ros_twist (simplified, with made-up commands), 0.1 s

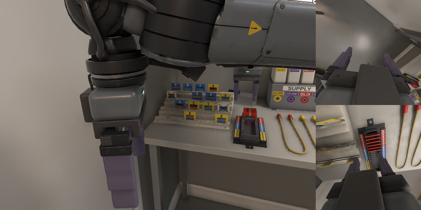R 171 -360 124, 0 0 -100, -94 35 0, 56. L 539 199 221, 0 0 -100, 0 -100 0, 94. Base. Camera 487 438 397, 4 -94 -34, -100 -2 -6

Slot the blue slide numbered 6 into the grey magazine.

right_twist: {linear: {x: 0.155, y: -0.169, z: 0.026}, angular: {x: 0.00, y: 0.00, z: 0.00}}
right_gripper: {position: 0.056}
left_twist: {linear: {x: 0.000, y: 0.000, z: 0.000}, angular: {x: 0.00, y: 0.00, z: 0.00}}
left_gripper: {position: 0.094}
cmd_vel: {linear: {x: 0.000, y: 0.000}, angular: {z: 0.00}}
